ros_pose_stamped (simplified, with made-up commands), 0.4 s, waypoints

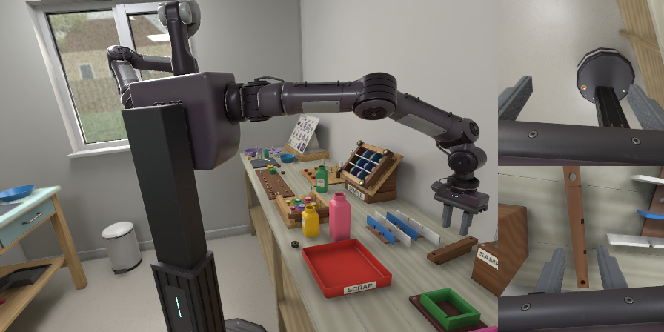R 214 -761 101, 0 1 -100, 72 69 0, 36. L 443 255 406, 0 0 -100, 0 -100 0, 110. Base. Camera -612 -507 552, 86 42 -30, 40 -91 -10
right_pose: {position: {x: 0.2136, y: -0.7610, z: 0.1005}, orientation: {x: -0.393, y: -0.920, z: -0.003, w: 0.004}}
right_gripper: {position: 0.0362}
left_pose: {position: {x: 0.4430, y: 0.2552, z: 0.4062}, orientation: {x: -1.000, y: 0.000, z: 0.001, w: 0.001}}
left_gripper: {position: 0.1100}
base: {forward: 0.0000, left: 0.0000, turn_left: 0.000}

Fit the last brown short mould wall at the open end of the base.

right_pose: {position: {x: 0.2101, y: -0.7637, z: 0.0314}, orientation: {x: -0.393, y: -0.920, z: 0.002, w: 0.001}}
left_pose: {position: {x: 0.4430, y: 0.2551, z: 0.4062}, orientation: {x: -1.000, y: 0.000, z: 0.001, w: 0.001}}
base: {forward: 0.0000, left: 0.0001, turn_left: 0.000}
